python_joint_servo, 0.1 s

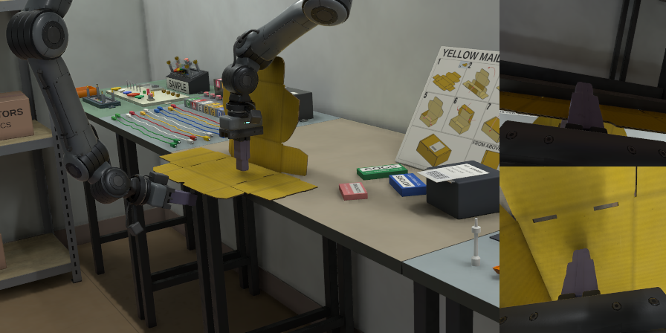R joints 46 -6 -104 67 -64 -33 83, 262 92 845, -6 1 -100, -97 23 6, 0. L joints -43 -7 5 65 -26 41 -28, 127 138 789, 90 -22 -37, 23 97 0, 0. Torso joints 631. Base. Camera -969 -1135 1327, 69 67 -27, 68 -73 -7
right.servo_j([0.806, -0.108, -1.808, 1.162, -1.120, -0.576, 1.449])
right.gripper.move(0.000)
left.servo_j([-0.751, -0.114, 0.087, 1.138, -0.459, 0.721, -0.486])
left.gripper.move(0.000)
torso.move(0.631)
base.move(0.000, 0.000, 0.000)

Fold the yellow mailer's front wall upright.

right.servo_j([0.791, -0.117, -1.822, 1.120, -1.080, -0.569, 1.413])
right.gripper.move(0.002)
left.servo_j([-0.789, -0.125, 0.093, 1.211, -0.461, 0.685, -0.480])
